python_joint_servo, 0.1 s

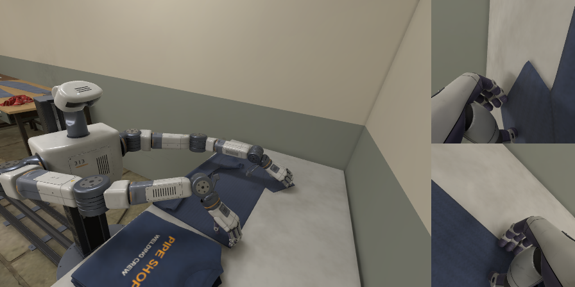R joints 95 -17 -91 33 -108 64 -139, 703 168 19, 0 0 -100, 97 25 0, 43, tips 15 18 124, 21 75 125, 4 75 125, -13 76 122, -27 78 109. L joints 85 50 -77 39 64 -38 -32, 756 639 17, 23 63 -74, -96 27 -7, 42, tips 15 -18 125, 21 -75 125, 4 -76 125, -13 -76 122, -28 -78 109. Torso joints 469. Base. Camera 927 -287 615, -50 75 -42, 81 59 8
right.servo_j([1.661, -0.299, -1.590, 0.581, -1.892, 1.110, -2.424])
right.gripper.move(0.043)
right.move_thumb(0.015, 0.018, 0.124)
right.move_index(0.021, 0.075, 0.125)
right.move_middle(0.004, 0.075, 0.125)
right.move_ring(-0.013, 0.076, 0.122)
right.move_little(-0.027, 0.078, 0.109)
left.servo_j([1.480, 0.870, -1.351, 0.680, 1.116, -0.665, -0.566])
left.gripper.move(0.042)
left.move_thumb(0.015, -0.018, 0.125)
left.move_index(0.021, -0.075, 0.125)
left.move_middle(0.004, -0.076, 0.125)
left.move_ring(-0.013, -0.076, 0.122)
left.move_little(-0.028, -0.078, 0.109)
torso.move(0.469)
base.move(0.000, 0.000, 0.000)

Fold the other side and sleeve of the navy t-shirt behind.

right.servo_j([1.659, -0.299, -1.592, 0.581, -1.893, 1.108, -2.422])
right.gripper.move(0.042)
right.move_thumb(0.015, 0.017, 0.124)
right.move_middle(0.004, 0.076, 0.125)
left.servo_j([1.477, 0.869, -1.349, 0.676, 1.119, -0.661, -0.571])
left.move_thumb(0.015, -0.019, 0.124)
